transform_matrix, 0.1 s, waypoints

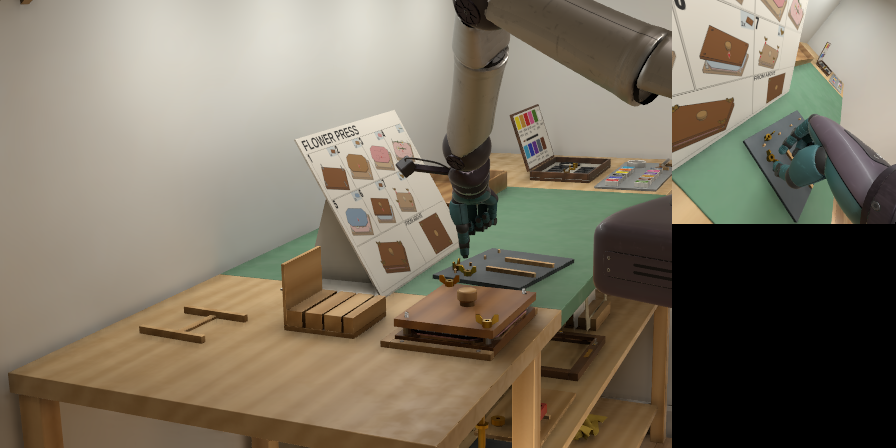R 659 -241 63, 5 -8 -100, 59 -80 9, 4, tips 15 33 124, 16 61 125, 7 43 74, -10 40 66, -22 39 59. Base. Camera -477 1111 505, 72 -66 -22, -68 -73 -4
matrix: 0.808 0.587 0.045 0.659 0.589 -0.804 -0.081 -0.241 -0.011 0.093 -0.996 0.063; gripper: 0.004; thumb: 0.015 0.033 0.124; index: 0.016 0.061 0.125; middle: 0.007 0.043 0.074; ring: -0.010 0.040 0.066; little: -0.022 0.039 0.059
base: 0.000 0.000 0.000

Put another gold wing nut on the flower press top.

matrix: 0.944 0.328 0.037 0.655 0.330 -0.938 -0.103 -0.255 0.001 0.110 -0.994 0.053; middle: 0.007 0.043 0.075; little: -0.021 0.039 0.059
